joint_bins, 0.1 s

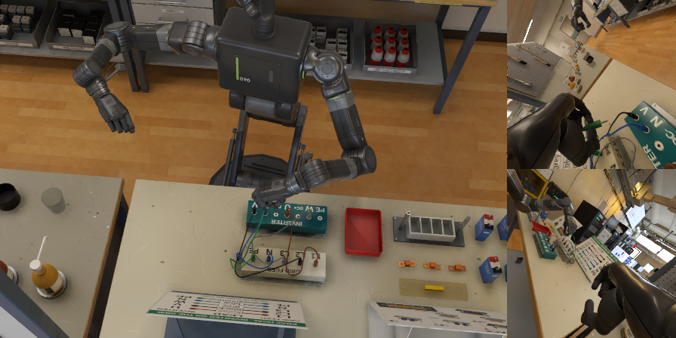R joints -20 70 40 113 121 -67 -44, 357 -351 252, 24 34 -91, 52 74 42, 10, tips 18 29 107, 17 65 108, 6 43 74, -10 40 66, -21 39 60. L joints 39 32 -19 109 75 -85 -45, 466 135 182, 31 -14 -94, -12 98 -19, 1, tips 17 -35 106, 19 -56 108, 7 -45 62, -10 -43 56, -22 -42 51. Torso joints 369. Base. Camera 1265 312 1716, -51 -14 -85, -27 96 1

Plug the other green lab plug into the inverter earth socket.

128 128 128 128 128 128 128 26 128 128 128 128 128 128 128 128 128 128 128 128 128 128 128 120 135 138 135 135 132 114 0 128 127 128 128 129 127 128 128 128 128 128 128 128 128 128 128 128 128 128
